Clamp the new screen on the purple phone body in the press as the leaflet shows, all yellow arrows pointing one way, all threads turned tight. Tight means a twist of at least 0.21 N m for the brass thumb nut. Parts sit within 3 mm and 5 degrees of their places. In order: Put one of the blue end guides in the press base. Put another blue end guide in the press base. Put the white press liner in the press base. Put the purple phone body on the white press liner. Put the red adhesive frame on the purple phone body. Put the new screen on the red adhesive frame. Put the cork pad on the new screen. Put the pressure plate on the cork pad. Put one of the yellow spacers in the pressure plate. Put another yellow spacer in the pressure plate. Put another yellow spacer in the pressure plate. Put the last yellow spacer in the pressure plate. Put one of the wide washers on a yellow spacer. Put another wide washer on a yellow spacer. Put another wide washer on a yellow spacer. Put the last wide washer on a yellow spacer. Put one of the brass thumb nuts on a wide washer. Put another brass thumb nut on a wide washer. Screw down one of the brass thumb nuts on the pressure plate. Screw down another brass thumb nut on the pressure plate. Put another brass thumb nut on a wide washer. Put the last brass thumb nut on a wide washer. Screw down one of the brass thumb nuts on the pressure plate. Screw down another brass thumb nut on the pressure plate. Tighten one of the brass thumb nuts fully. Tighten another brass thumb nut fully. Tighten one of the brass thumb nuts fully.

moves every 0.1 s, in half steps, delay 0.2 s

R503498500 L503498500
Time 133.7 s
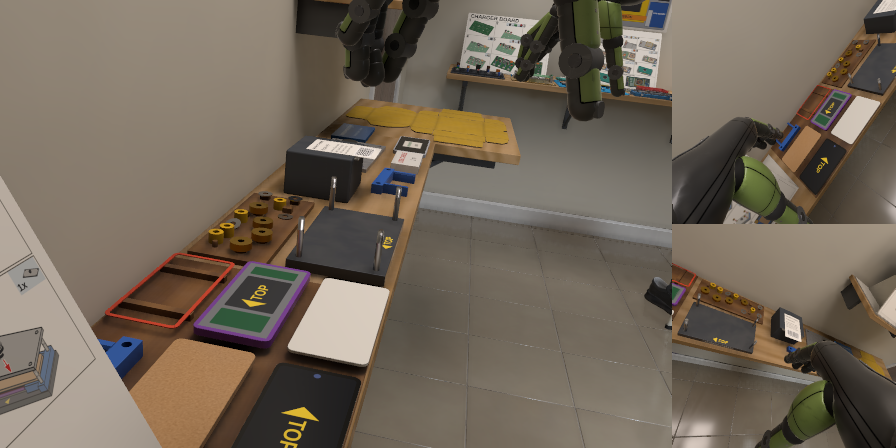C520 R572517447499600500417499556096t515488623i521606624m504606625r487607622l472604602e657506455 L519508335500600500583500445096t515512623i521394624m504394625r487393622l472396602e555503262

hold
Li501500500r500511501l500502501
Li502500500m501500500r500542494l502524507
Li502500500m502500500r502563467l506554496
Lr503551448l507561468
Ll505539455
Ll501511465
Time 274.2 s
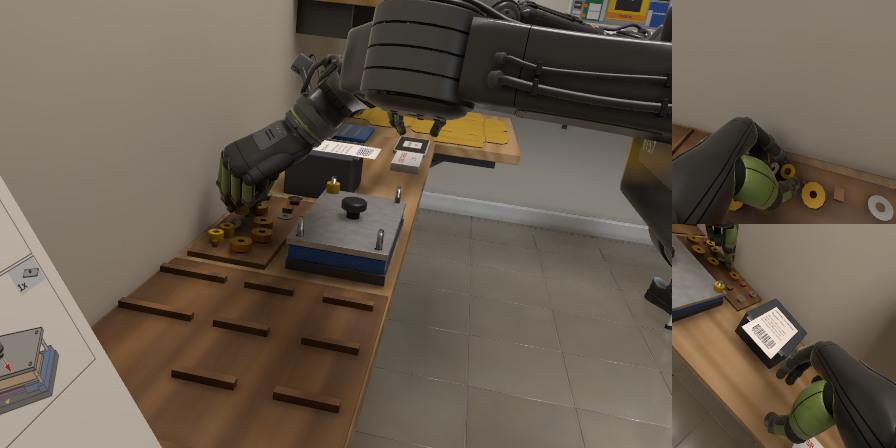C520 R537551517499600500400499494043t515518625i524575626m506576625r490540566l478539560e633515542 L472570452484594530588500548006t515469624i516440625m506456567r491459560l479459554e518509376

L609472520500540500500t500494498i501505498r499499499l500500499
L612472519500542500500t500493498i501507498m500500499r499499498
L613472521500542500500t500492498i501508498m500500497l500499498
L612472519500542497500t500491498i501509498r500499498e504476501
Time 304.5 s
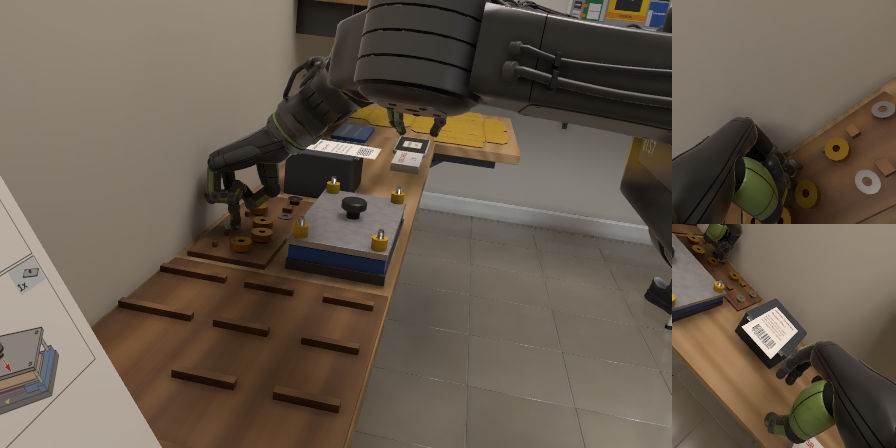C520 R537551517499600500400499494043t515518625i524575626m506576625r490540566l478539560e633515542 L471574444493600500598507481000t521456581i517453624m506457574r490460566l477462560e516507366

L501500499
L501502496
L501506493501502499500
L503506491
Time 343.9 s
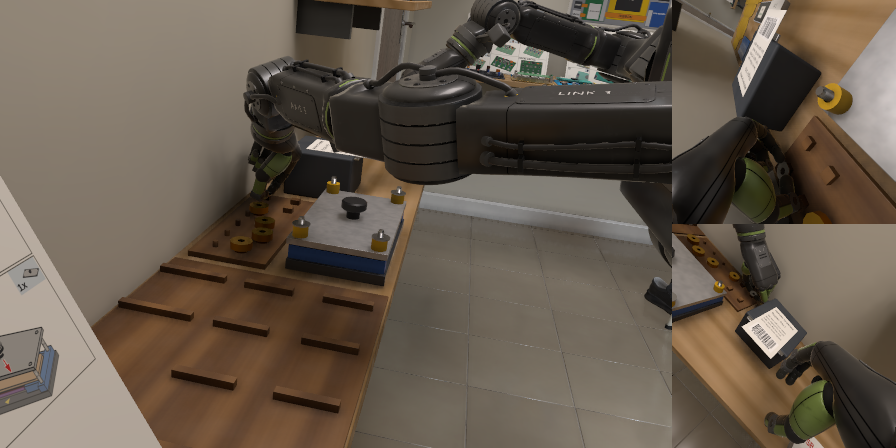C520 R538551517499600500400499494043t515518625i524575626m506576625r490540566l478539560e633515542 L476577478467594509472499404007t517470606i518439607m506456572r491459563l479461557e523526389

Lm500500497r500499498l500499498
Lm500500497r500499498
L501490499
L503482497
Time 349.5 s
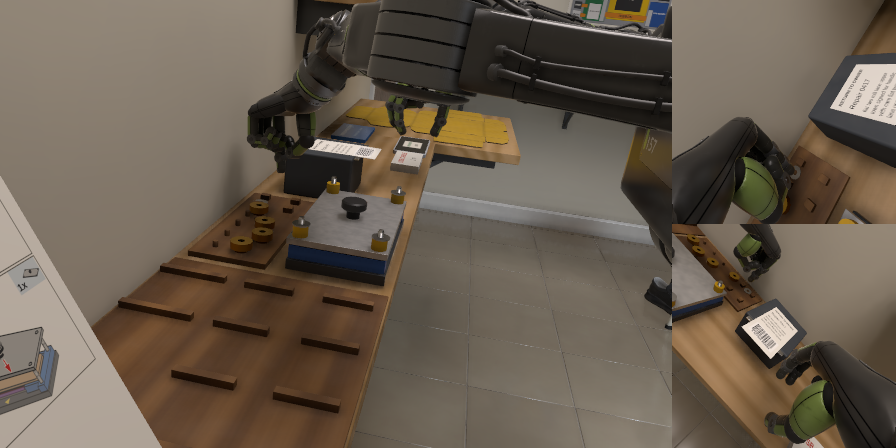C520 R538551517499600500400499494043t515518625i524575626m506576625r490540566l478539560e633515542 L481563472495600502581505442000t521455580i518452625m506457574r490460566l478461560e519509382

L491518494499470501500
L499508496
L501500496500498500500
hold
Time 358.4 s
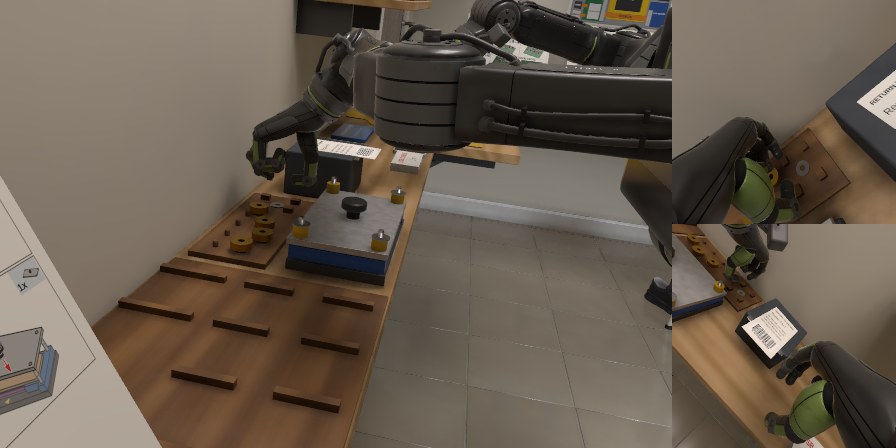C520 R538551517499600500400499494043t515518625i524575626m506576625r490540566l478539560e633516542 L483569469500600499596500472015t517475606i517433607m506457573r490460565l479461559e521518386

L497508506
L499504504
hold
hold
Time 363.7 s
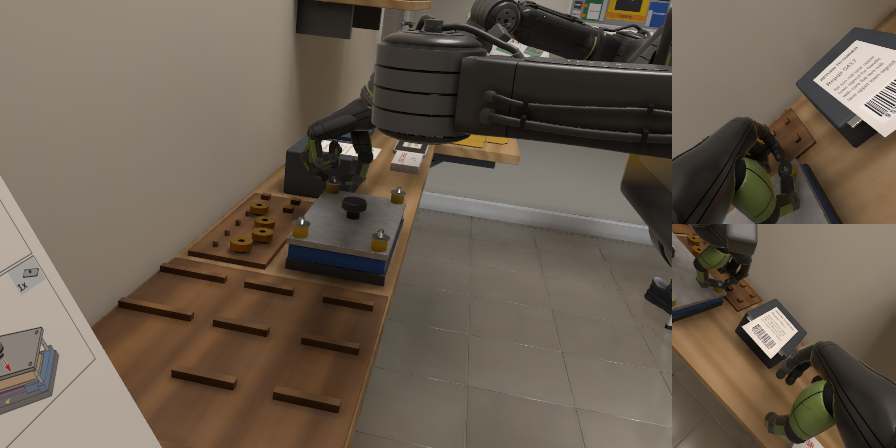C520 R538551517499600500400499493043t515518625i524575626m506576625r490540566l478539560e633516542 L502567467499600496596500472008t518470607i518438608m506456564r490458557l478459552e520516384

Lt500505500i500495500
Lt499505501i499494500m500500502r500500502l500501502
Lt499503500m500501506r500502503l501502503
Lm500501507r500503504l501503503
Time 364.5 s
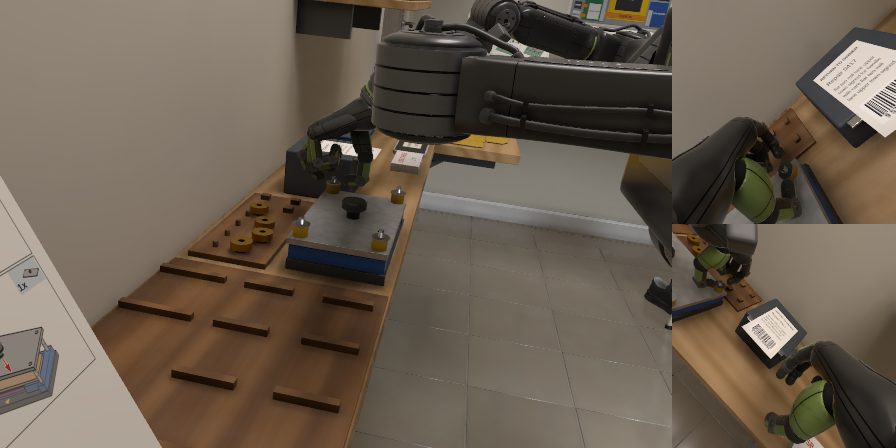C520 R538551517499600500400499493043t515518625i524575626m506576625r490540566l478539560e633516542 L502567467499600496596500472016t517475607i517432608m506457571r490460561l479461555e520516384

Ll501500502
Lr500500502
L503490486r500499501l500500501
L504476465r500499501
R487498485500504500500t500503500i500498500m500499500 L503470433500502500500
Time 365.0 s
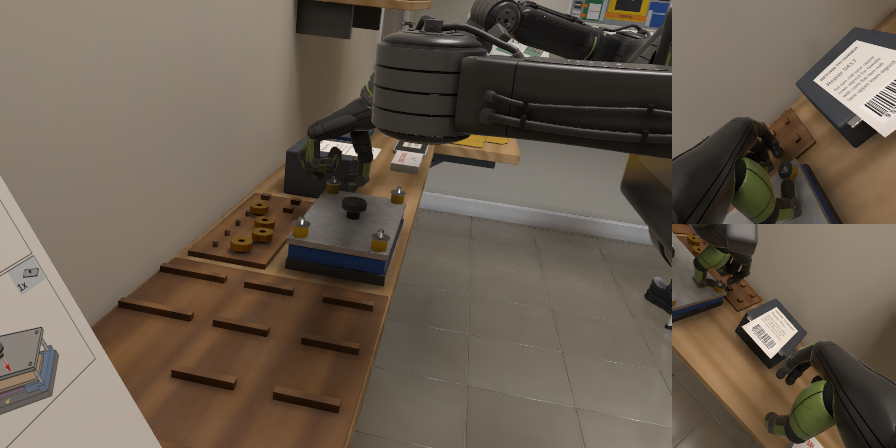C520 R538551517499600500400499493043t515518625i524575626m506576625r490540566l478539560e633516542 L502567467499600496596500472016t517475607i517432608m506456574r490461565l479461559e520516384

R461500460500510500500t500508499i500496499m500497499r500500498l501500499 L504476404500506500500e479484410
R435504435501516501500t500502500i500499500m500499500r500500499l501500500 L505482385501506499500
R417508419501520501500t500506499i500497500m500496500r500500499l500500499 L505486380501506499500
R410508412500524503500t500501500i500500501m500499500r500500501l500500501 L505486383501506499500
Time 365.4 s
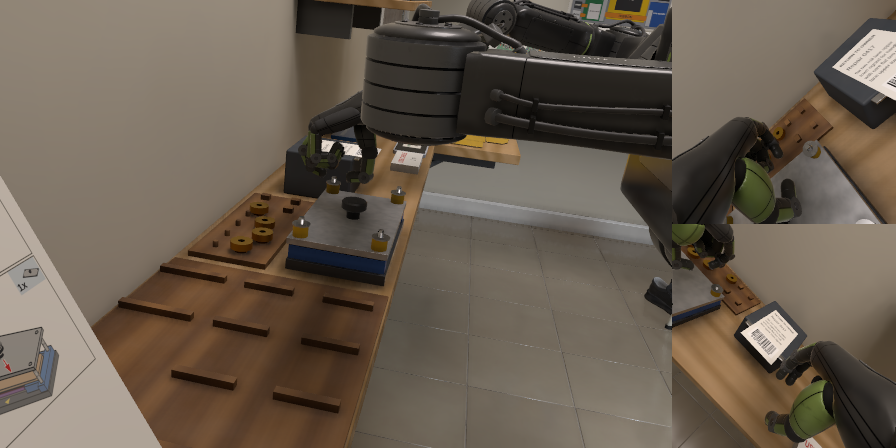C520 R534551513499600499400499497038t515521625i524573625m506575625r490540566l479539560e627512543 L503562454499600497595500470016t517475607i517432608m506456574r490460566l478461560e517513371

R410506412500524503500t500506499i500497499m500497499r500500499l500500499 L507486384e508490382
R410506412500524503500t500498500i500499500m500499500r500500501l500500501e354450456 L508484382500506500500e521488381
R408506411499524504500e358458440 L508484382500506500500e533492376
R410506409501524504500e363472426 L507484381500506497500e546494375
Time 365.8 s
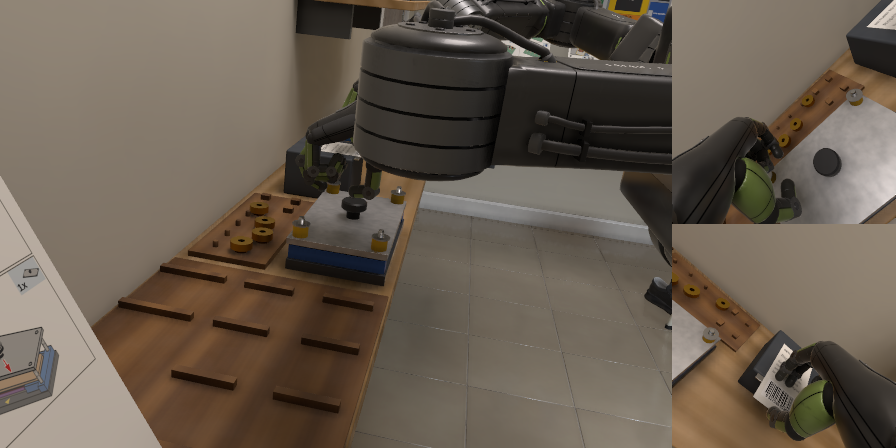C520 R514553496499600500401499513032t515525624i524572626m506572625r490540566l479539559e598500541 L504559429499600498594500466016t517475607i517432608m506456574r490460566l478461560e516512345

R410506409501524504500e373484416 L507484381500506497500e559496376
R408508411500524503500e383496406 L507484381500506500500e573496379
R410510412500524503500e394500394 L507484384500506500500e584496384
R428526428500520503500 L508486385501506499500e600500391
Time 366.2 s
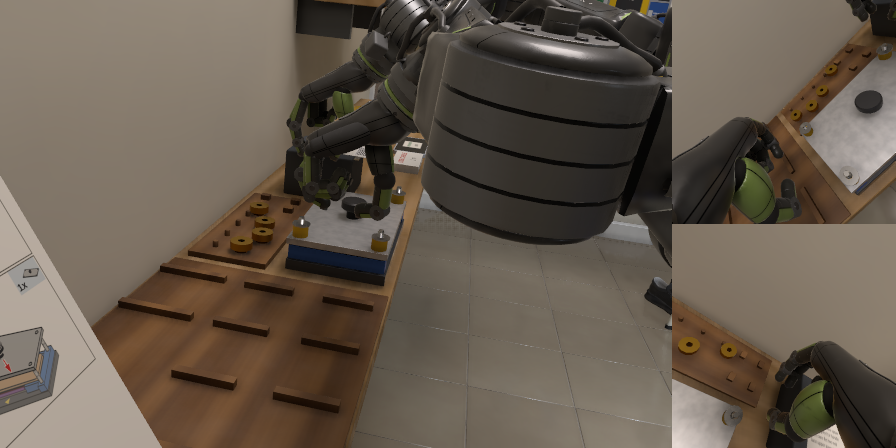C520 R494555477497600501405497531033t515523624i524571626m506571625r490540566l478539560e568493526 L505556403499600499592500462016t517475607i517432608m506456574r490460566l478461560e526511317

R457550455500512503500 L508484385501506499500e612498402
R481552482500506503500 L507484395
R496528499 L507486412499504499500
L505490441
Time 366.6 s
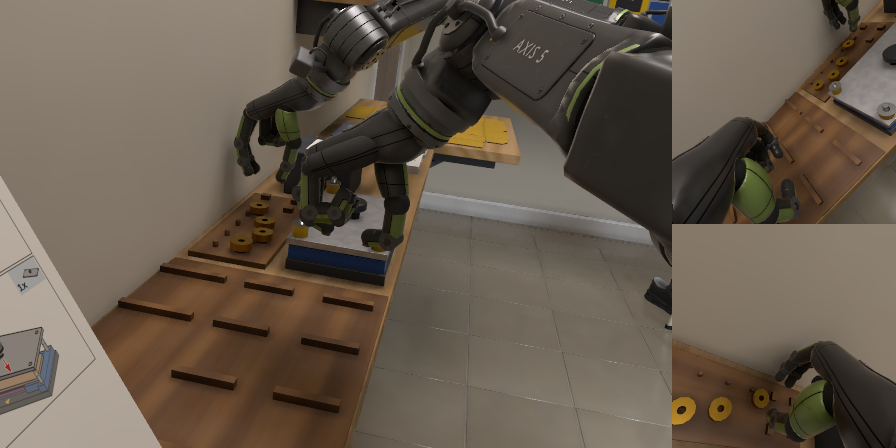C520 R478562461496600502410496544033t515523624i524571626m506571625r490540566l478539560e550495507 L507553378500600500591500457016t517475607i517432608m506456574r490460566l478461560e547510293

L501494473
L501498496500500500500
hold
hold
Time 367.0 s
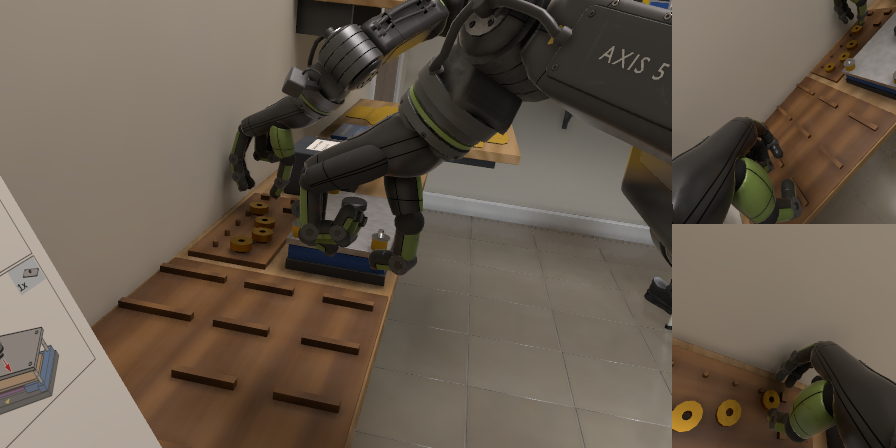C520 R477565461495600502411495545033t515523624i524571626m506571625r490540566l478539560e549498506 L507551364500600500590500456016t517475607i517432608m506456574r490460566l478461560e562511285

hold
hold
R504496504 L503498503
L501498504
R503498503
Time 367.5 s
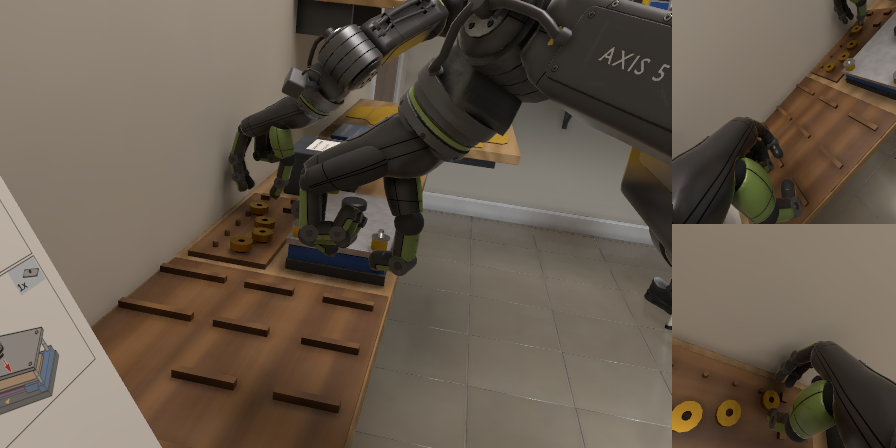C520 R477565461496600502411495545033t515523624i524571626m506571625r490540566l478539560e549498506 L507551364500600500590500456016t517475607i517432608m506456574r490460566l478461560e562511285

hold
hold
R504514501
R504530501
R501532501 L503498503
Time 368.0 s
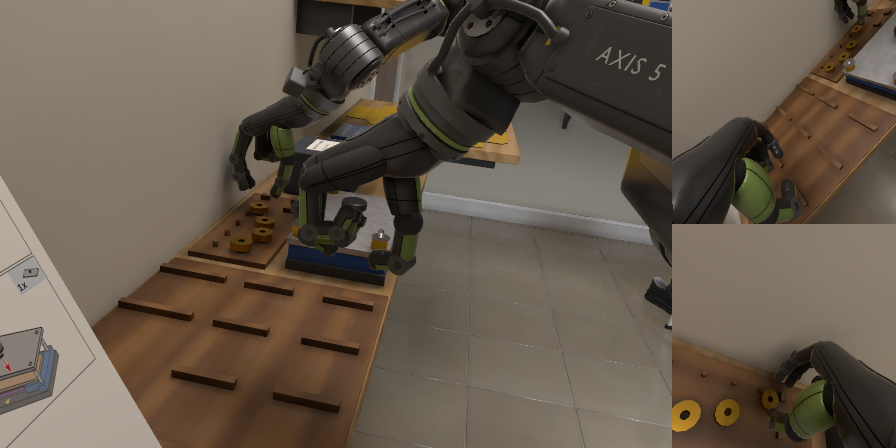C520 R477565462495600502411495545033t515523624i524571626m506571625r490540566l478539560e549498507 L507551365500600500590500456016t517475607i517432608m506456574r490460566l478461560e561511285

R501526501
R501514501500500500500
hold
hold
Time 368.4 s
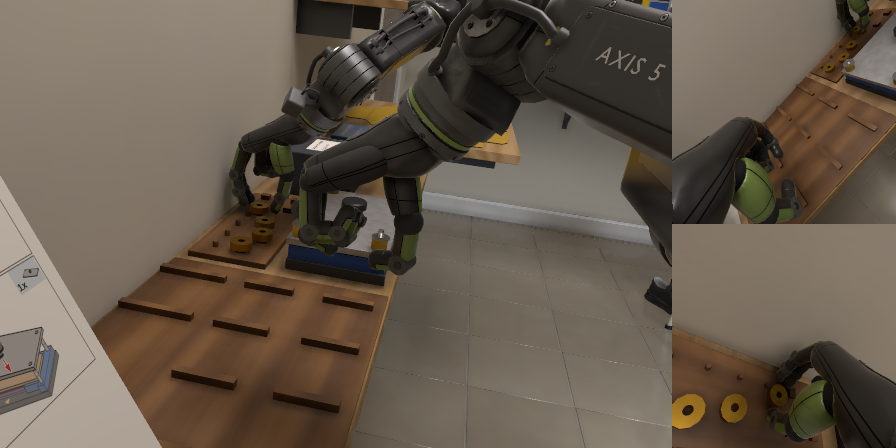C520 R477572462496600502411495545033t515523624i524571626m506571625r490540566l478539560e548502506 L507551365500600500590500456016t517475607i517432608m506456574r490460566l478461560e561511285

Rt500504500i500494500m500495500
hold
Ri500494500m500495500
Rt500503500i500494500m500495500
Rt500503500i500494500m500495500
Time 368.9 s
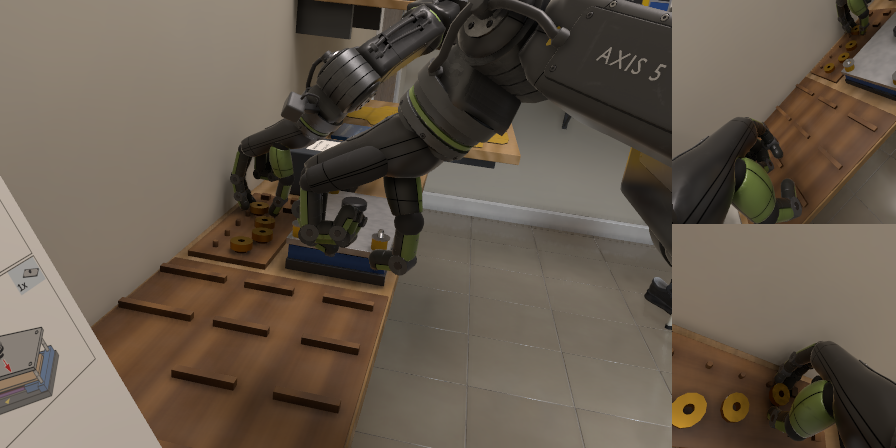C520 R477573462496600502411495545027t515526624i524567626m506568625r490540566l478539560e548502506 L507551365500600500590500456016t517475607i517432608m506456574r490460566l478461560e561511285

Rt500499500i500499499m500495500
Rt500503499i499498499m500499499l500500499
Rt501508498i499496498m500498498r500500498l501501498
Rt501510498i499496499r500500497l501500497
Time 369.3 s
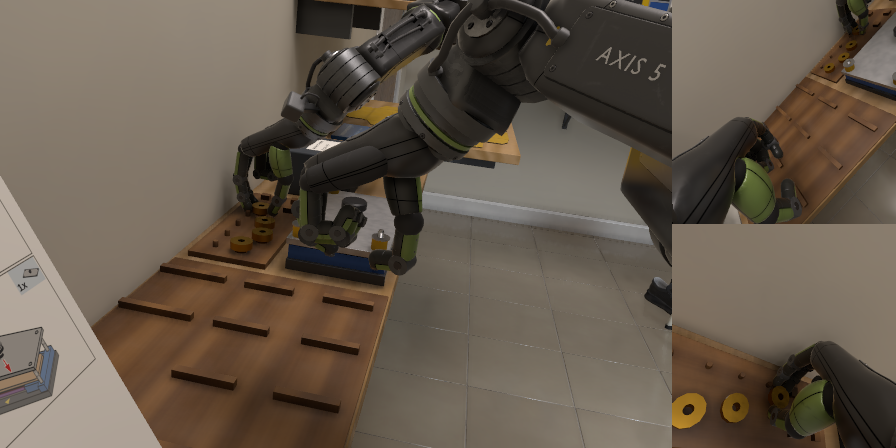C520 R477572462496600502411495545022t515526624i524563626m506563626r490540566l478539560e548502506 L507551365500600500590500456016t517475607i517432608m506456574r490460566l478461560e561511285

Rt501508498r500500497l501500497
Rr500500497l501500497
Ri499495499r500500497
Rt500507499m500497499r500500497l500500498
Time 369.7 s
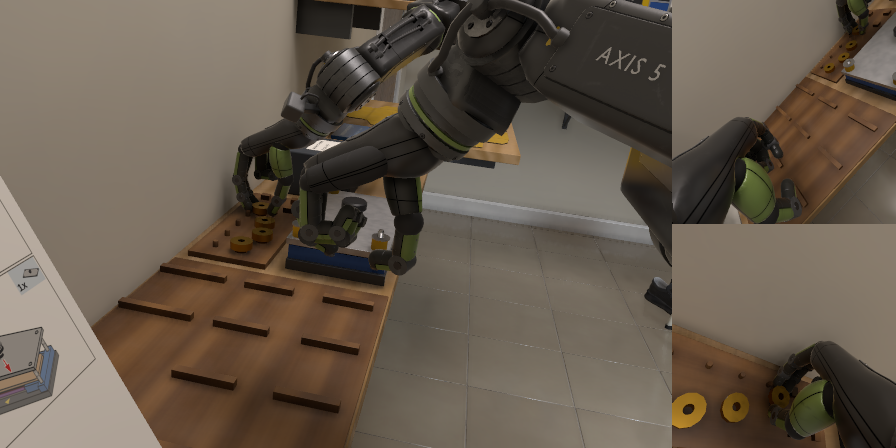C520 R477573462496600502411495545021t515527624i524563625m506564625r490540564l479539557e548502506 L507551365500600500590500456016t517475607i517432608m506456574r490460566l478461560e561511285

R503494503t500508499r500500497l500500498
R503476503l500500498
R506460503500494500500t501509498r500501497l500501498
R521458507500466500500l500501498e532474539
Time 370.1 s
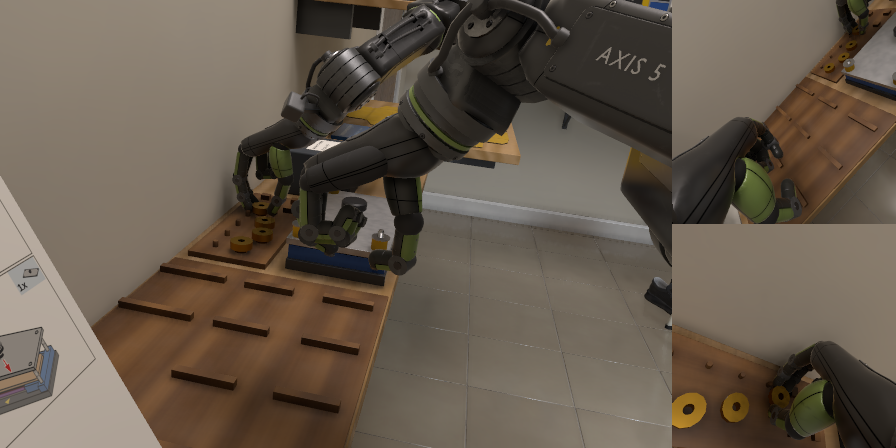C520 R477572462496600502411495545021t515527624i524563626m506564625r490540560l479539554e548502506 L507551365500600500590500456016t517475607i517432608m506456574r490460566l478461560e561511285

R538464512500434500500e556476568
R551470519499416499500t501509498m500496499r499501499l500501499e572484581
R554474519499412499500t501510497i499494498e575490575 L503496503
R548476516499418501500r499501499l500501499e566484556
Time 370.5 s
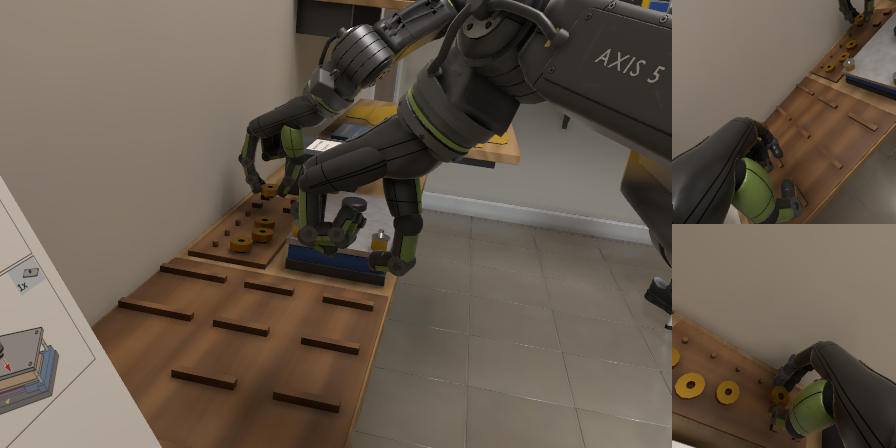C520 R481565463496600501402496521021t515528624i524563626m506564625r491541557l479540552e555497515 L507552365500600500590500456016t517475607i517432608m506456574r490460566l478461560e561511285

R541478512499426501500r500501499
R540480511499432499500r500502499
R538480512499434499500
R538480512499434499500e524550526
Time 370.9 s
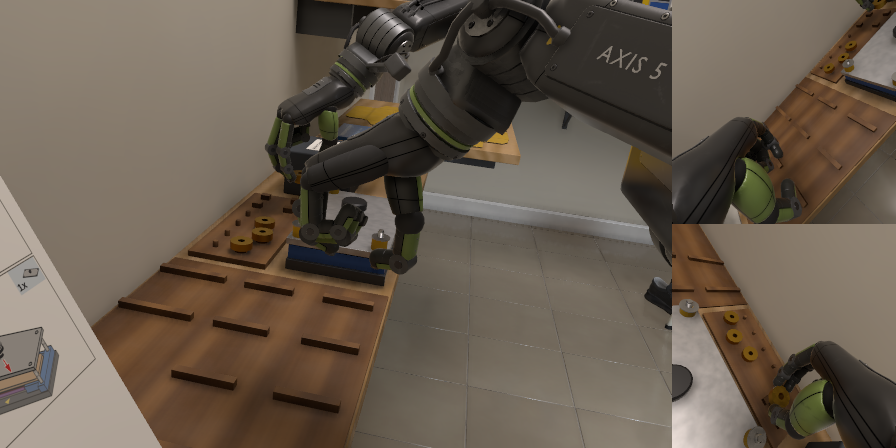C520 R492560466496600499408496462021t515528624i524563625m506564625r490542556l478542551e569494527 L508551365500600500590500456016t517475607i517432608m506456574r490460566l478461560e561511285

R538482512499434499500e517566522
R536490512497440500500e512554514
R528496508499452501500e501536504
R517500503500474500500e496516499
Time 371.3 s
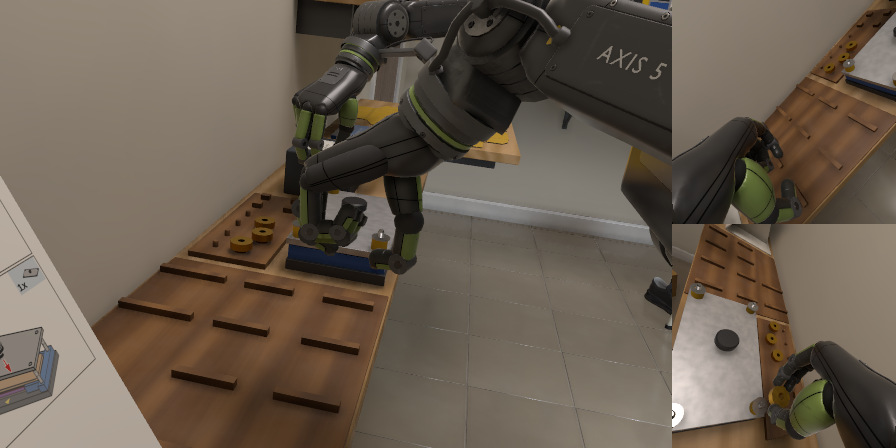C520 R500556468498600498436497423021t515528624i524563625m506564625r490543556l478542551e575503533 L507551365500600500590500456016t517475607i517432608m506456574r490460566l478461560e561511285

hold
hold
hold
hold
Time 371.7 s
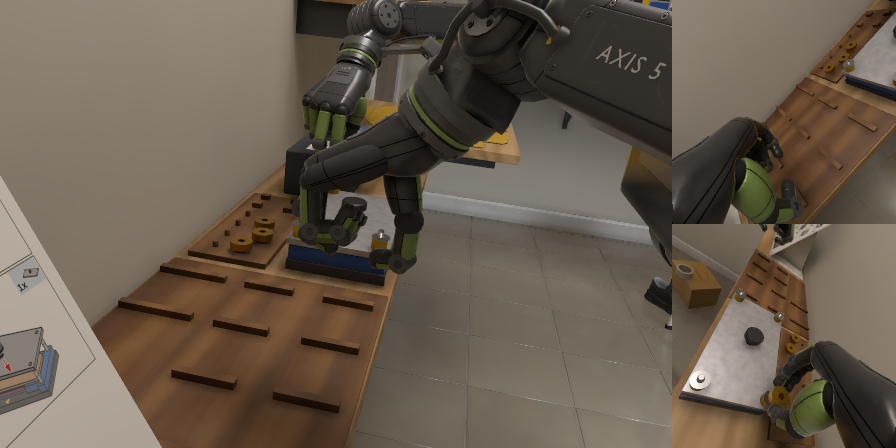C520 R503556469498600497455496411021t515528624i524563625m506564625r490543556l478542551e575508533 L507551365500600500590500456016t517475607i517432608m506456574r490460566l478461560e561511285

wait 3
R501500499
R500502497
R501506496499500501500
R500508497
R501508499
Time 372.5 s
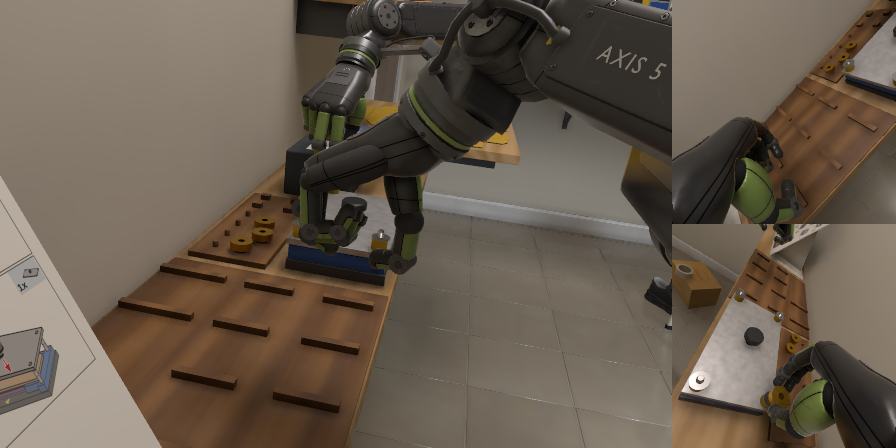C520 R503557469498600497455496411021t515528624i524563625m506564625r490543556l478542551e575508533 L507551365500600500590500456016t517475607i517432608m506456574r490460566l478461560e561511285

R501508499
R501508499
hold
R501498501
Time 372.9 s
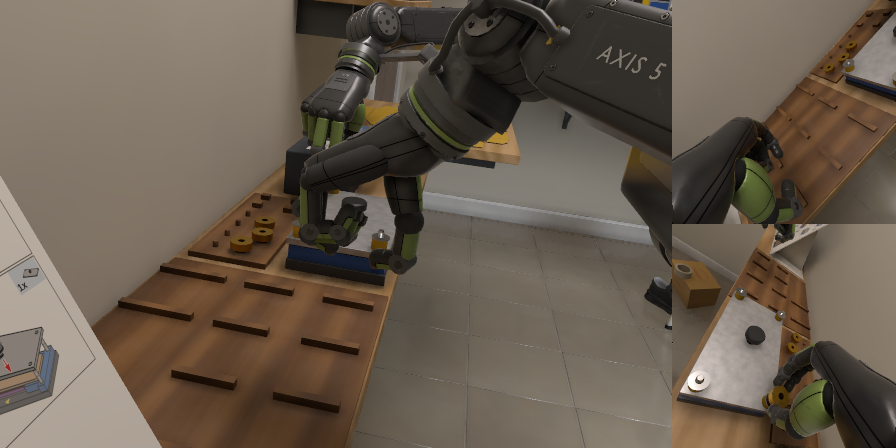C520 R503559468498600496455496411021t515528624i524563625m506563625r490543556l478542551e575509533 L508551365500600500590500456016t517475607i517432608m506456574r490460566l478461560e561511285

hold
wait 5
Lt501503504i500495506m500500505
Lt501513514i501483515m499497523
R501498499 Lt502526517i504470516m499475543
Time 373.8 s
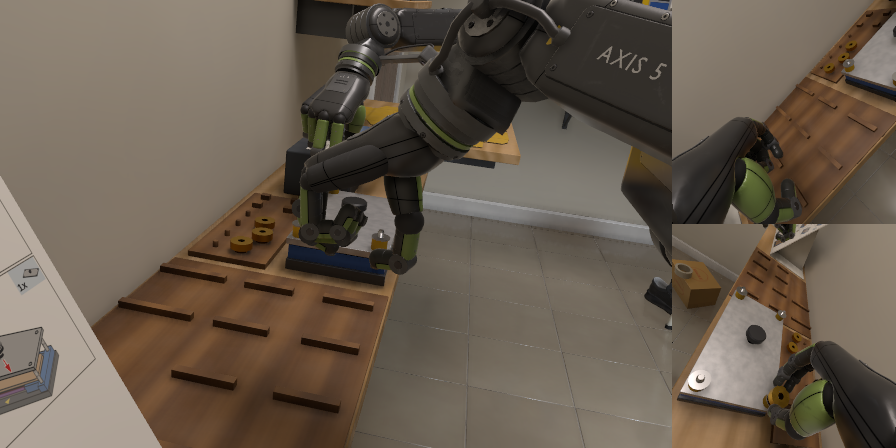C520 R503559468498600496455495411021t515527624i524562625m506563625r490543556l478542551e575509533 L508551365500600500590500456016t517475607i517431608m506456574r490460566l478461560e561511285

Lt499530512i505471509m500443543
Lt499524503i505484502m501442526
Lt497512499i503493499m501467507
Lt498505498m501486499
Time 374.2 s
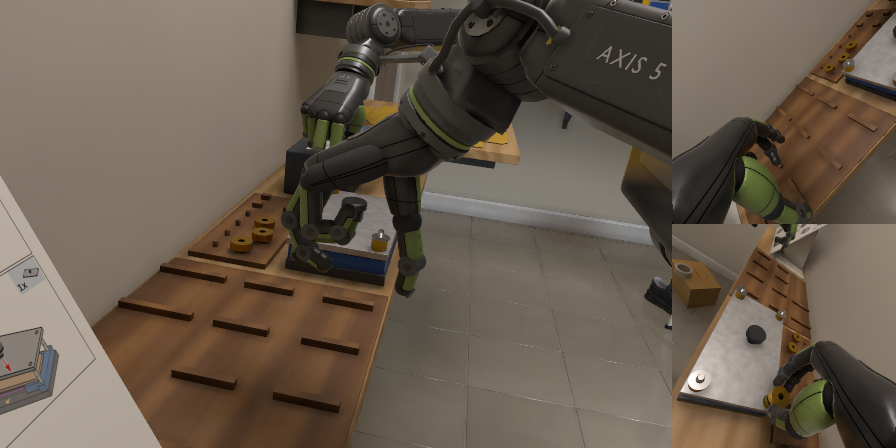C520 R503559468498600496455496411021t515527624i524562625m506563625r490543556l478542551e575509533 L507551365500600500590500456081t518504625i521398625m505419624r490460566l478461560e561511285

Lt498502499
hold
Lm500498500
hold
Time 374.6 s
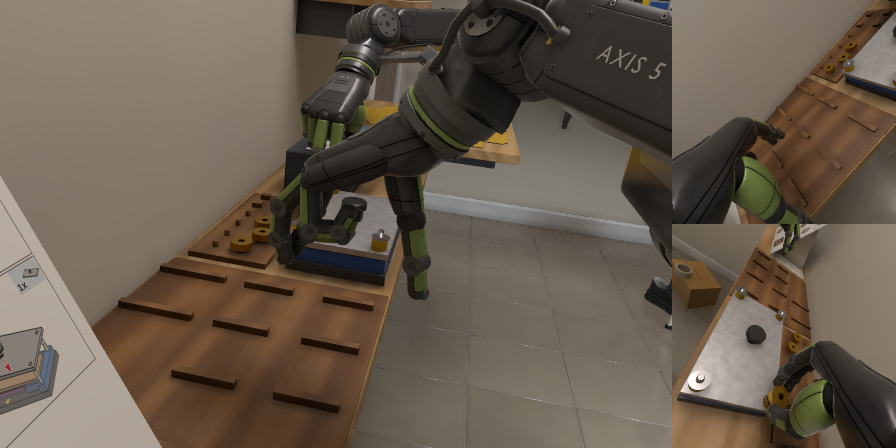C520 R503559468498600496455495411021t515527624i524562625m506563625r490543556l478542551e575509533 L507551365500600500590500456096t515512623i523395624m506394625r490460566l478461560e561511285

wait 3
L486504531500504500500t500494501i501503501m500504500
L468512564500510500500t500483502i501512501m500513500
R500498500499500501500 L455518590500516500500t500483501i500512500
L449520604500516500500t500487500i500510499m500512500
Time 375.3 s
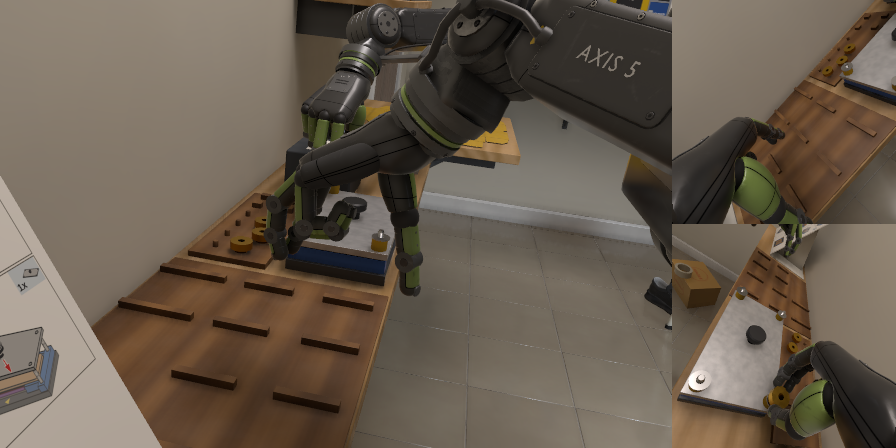C520 R503559468497600496455496411021t515527624i524562625m506563625r490543556l478542551e575509533 L505552369500600500589500454096t515509623i524397625m506396625r490460566l478461560e558511287

Rt500511497i500495499 L449520610500516500500t500488500i500509499m500512500
L448520608499518501500t500484500i500513500m500512500e415504588
L448520608500518503500t500490500i500513500m500512500
L445520608501518501500i500513500m500512500
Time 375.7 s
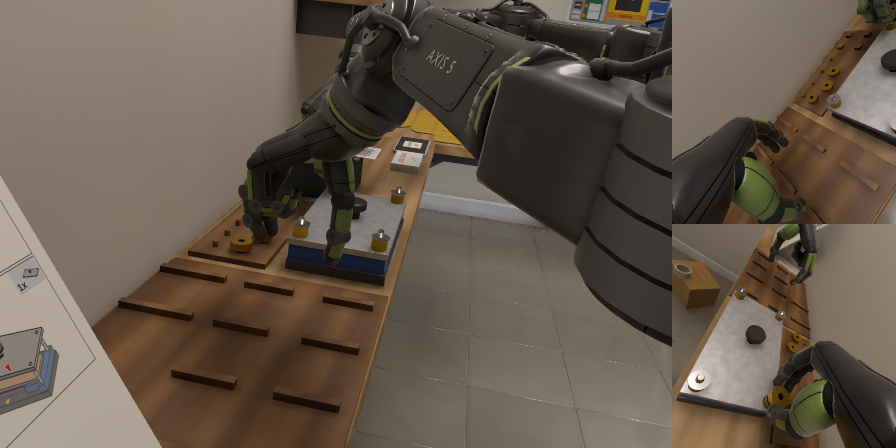C520 R503559468497600496455495411021t515527624i524562625m506563625r490543556l478542551e575509533 L494557391501600499582499443062t515490624i524413625m506413625r490460566l478461560e537513302

L445522608501518501500t500498500i500505500m500510500
L448522605501516501500i500504500m500505500
L459526585501514501500t500497500i500503500m500503500
L471528561501510501500t500501500i500500501m500501500
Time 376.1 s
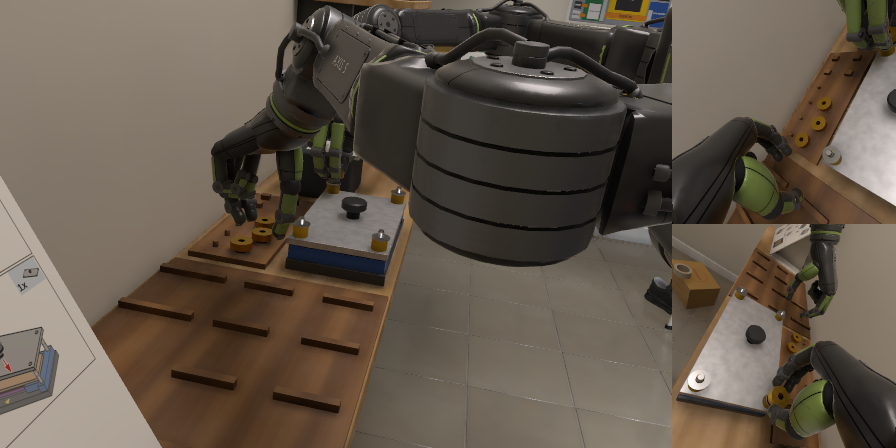C520 R503559468497600496455495411020t515527624i525562626m506563625r490543556l478542551e575509533 L482562415501600499574498432040t515481624i524426625m506427625r490460566l478461560e523515323

R501498499 L484516531t500496500i500502500m500503500r500500499l501500499
L494504509500502503500t500498500i500501500m500501500r500500501l501500500
L500498497t500495499i500503499m500502499r500499500
L501498496501500501500t500499500i500501500m500499500r500500501
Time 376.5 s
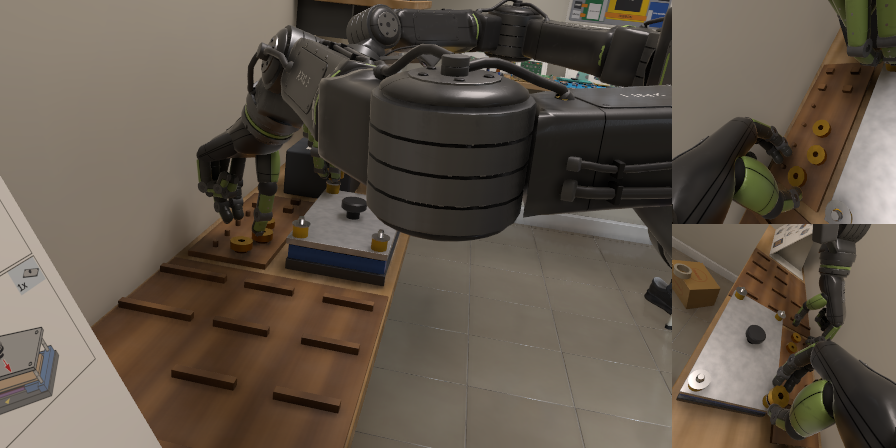C520 R503559468497600496455495411020t515528624i525562626m506563625r490543556l478542551e575509534 L476567427501600499569498428034t515478624i524428625m506430625r490460565l479461559e518519338

L500500497
L501514499
L501530499t500501500e500510503
L501534499
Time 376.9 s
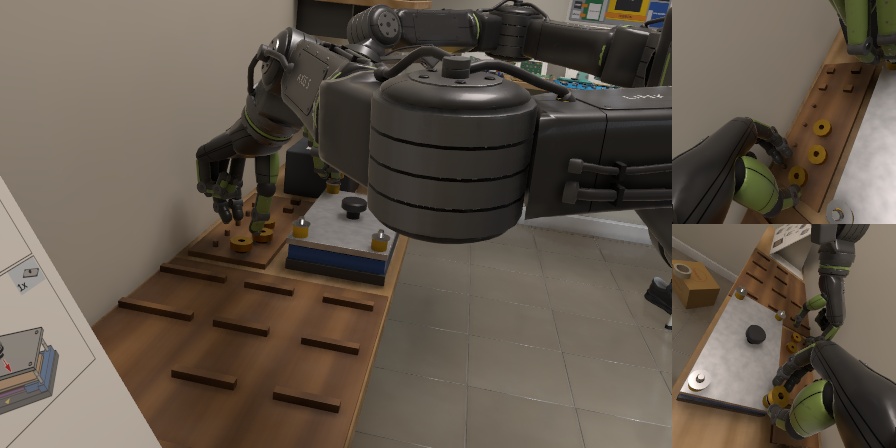C520 R503559468497600496455495411020t515528624i525562626m506563625r490543556l478542551e575509534 L476567427500600499569499428033t515477624i524429625m506429625r490460566l479461560e518519338

L501526499
L503514497
hold
hold
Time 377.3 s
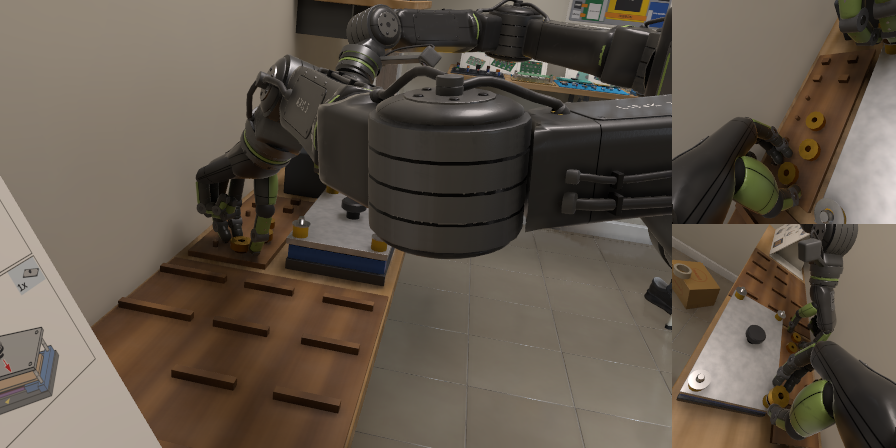C520 R503559468497600496455495411020t515528624i525562626m506563625r490543556l478542551e575509534 L476574427500600499569499428034t515478624i524429625m506429625r490460566l479461560e518521338

L501498499t500495500i500505500m500505500
hold
Li500505500m500505500
Lt500496500i500505500m500505500
Lt500496500i500505500m500505500
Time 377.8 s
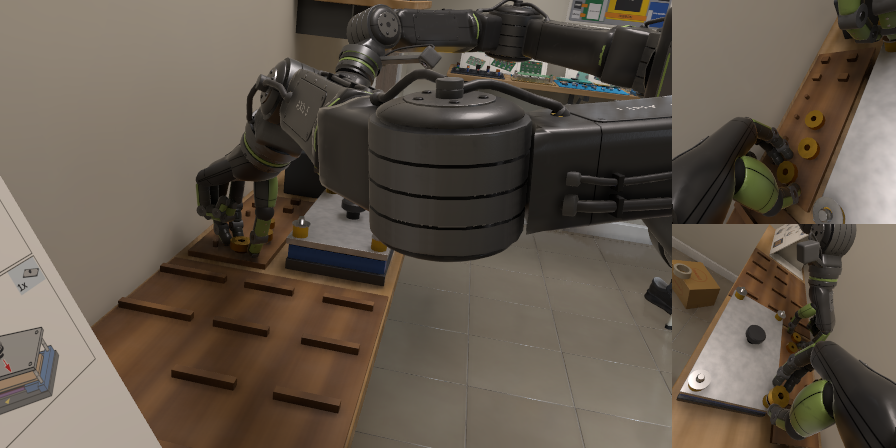C520 R503559468497600496455495411020t515528624i525562626m506563625r490543556l478542551e575509534 L476574427500600499569499428027t515475624i524433625m506432625r490460566l479461560e518522338

Lt500499500i500505500m500499500
Lt500501500i500506500m500499500
Lt500496499i500502499m500503499r500500499
Lt501490498i499503499m500506499r500500498l500500498
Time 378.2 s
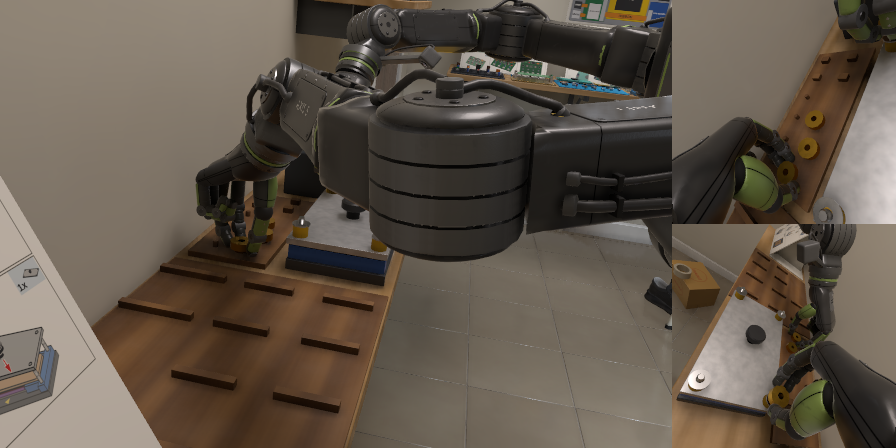C520 R503559468497600496455495411020t515528624i525562626m506563625r490543556l478542551e575509534 L476574427500600499569499428021t515473625i524438626m506435626r490460566l479461560e518522338

Lt501491498i499501499m500505499r500500497l500500497
Lt501491498i499502499r500500497
Li499503499r500500497l501500497
Lt500491498r500500497
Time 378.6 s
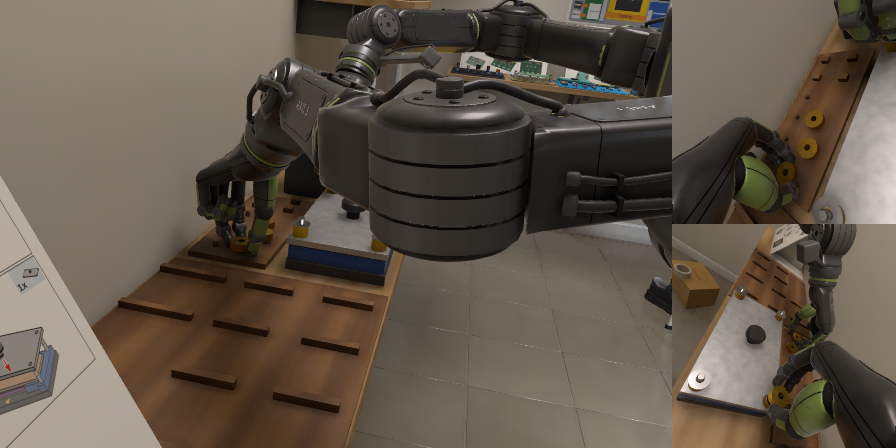C520 R503559468497600496455495411020t515528624i525562626m506563625r490543556l478542551e575509534 L476574427500600499569499428020t515472624i524439626m506436626r490460564l479461558e518522338

Lr500500497l501499498
Li500504499m500505498r500500497l500500498
Ll500500498
Lt500490498r500499497l500500498
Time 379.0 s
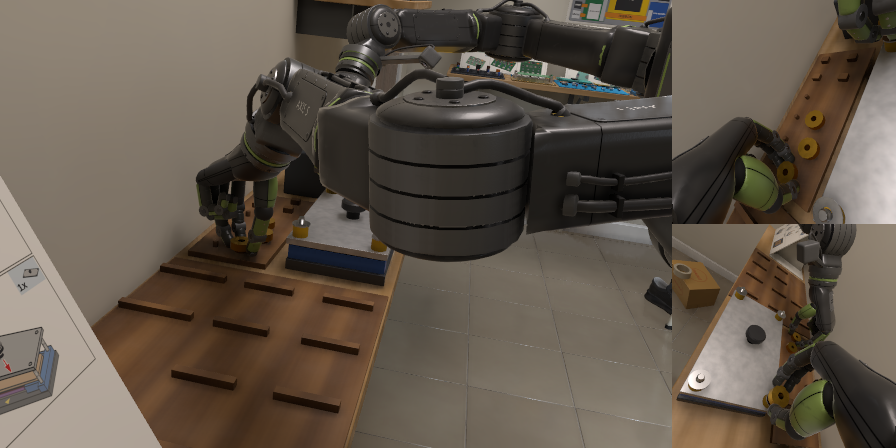C520 R503559468497600496455495411020t515528624i525562626m506563625r490543556l478542551e575509534 L476574427500600499569499428020t515472624i523438625m506436626r490460560l479460555e518522338

L500498497l500499498
hold
L500500497r499499499l500499499
Ll500499499
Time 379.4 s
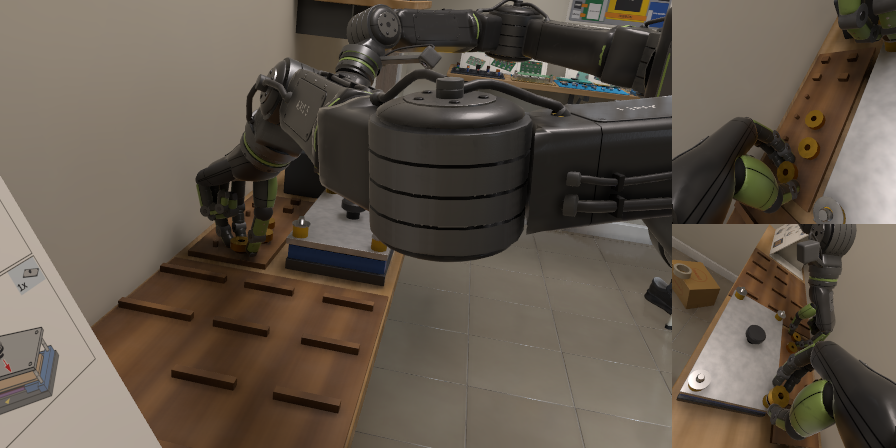C520 R503559468497600496455495411020t515528624i525562626m506563625r490543556l478542551e575509534 L476574426500600499569499428019t515472625i524439625m507436625r490459557l479460552e518522338

Lt501489497r500499499
Li499504499r500498499l500499499
L500490497m499506498
L501474499t500489497i499505498
L508460497501486501500
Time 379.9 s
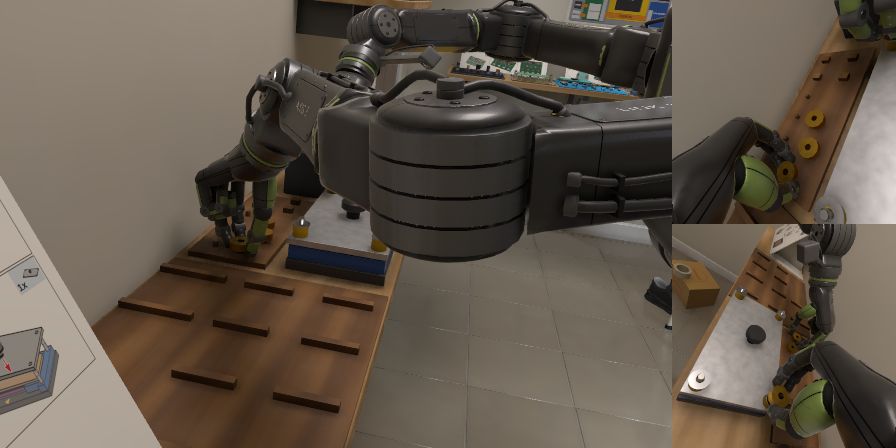C520 R503559468497600496455495411020t515528624i525562626m506563625r490543556l478542551e575509534 L476574426500600499569499428019t516471624i524438625m507436625r490458556l478458551e518522338

L521456495501462501500
L532458492500440500500
L539460491500424500500e491474533
L542462491500416500500e489472543
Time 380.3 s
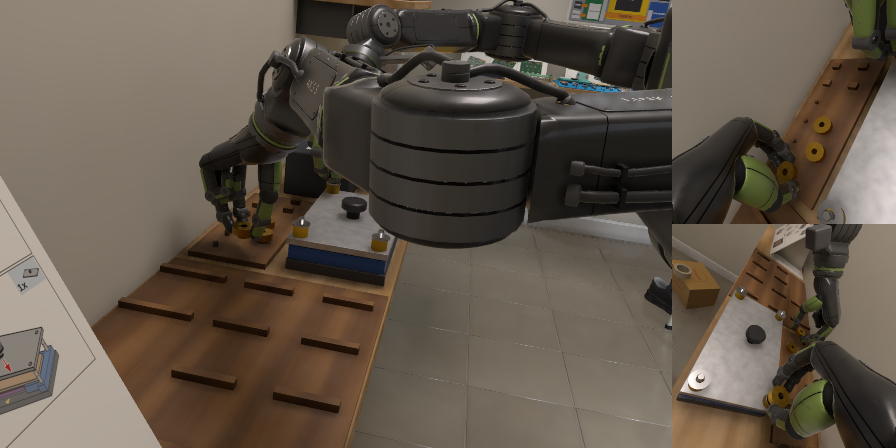C520 R503559468497600496455495411020t515528624i525562626m506563625r490543556l478542551e575509534 L478568426500600500578500438019t515471624i524439625m506436626r490457556l478458551e518519337

L542462491500414500500e488476561
L542462491500412500500e488478567
Re497504500 L544466489499414499500e494462572
L538478490497428500500e498448562
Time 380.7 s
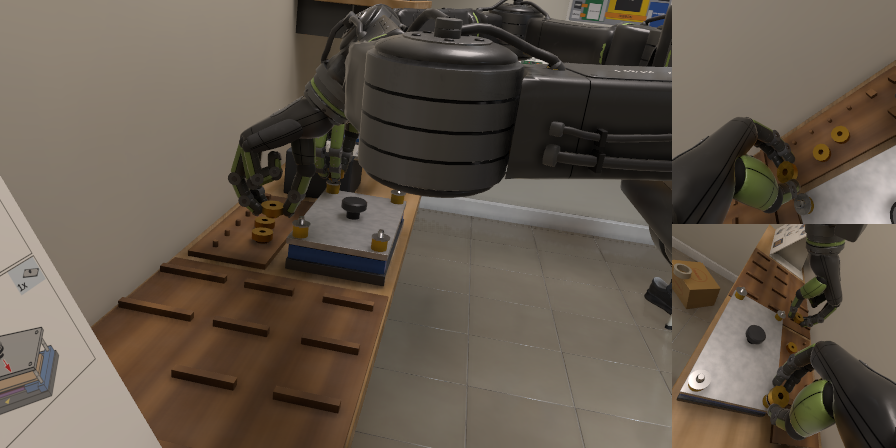C520 R503559468497600496455495411020t515528624i525562626m506563625r490543556l478542551e575509533 L486560424500600500600500492019t515471624i524439625m506436626r490457556l478458551e516514345

Rt501510498i498494498m500495498 L527504493497450500500e501462545
L515516496499472499500e500488525
L506508497e500494508
hold
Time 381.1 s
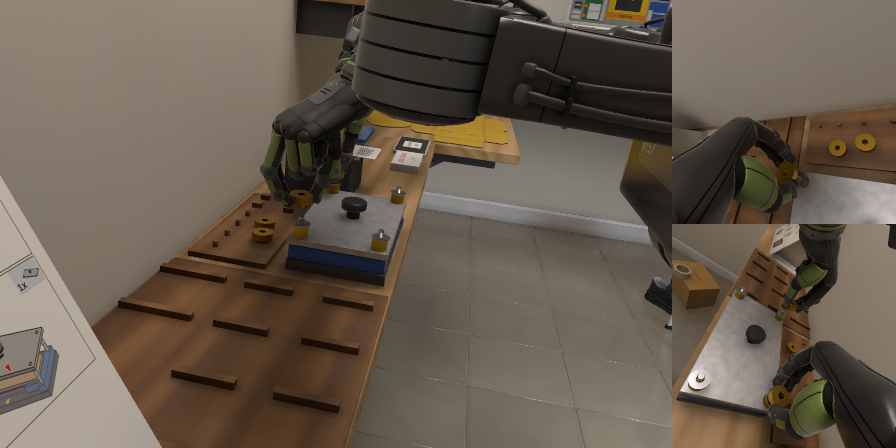C520 R503559468497600495455494411020t515528623i525562626m506563625r490543556l478542551e575510533 L493557422499600500590501543019t515471624i524439625m506436626r490457556l478458551e516506357

hold
L501496499
hold
hold
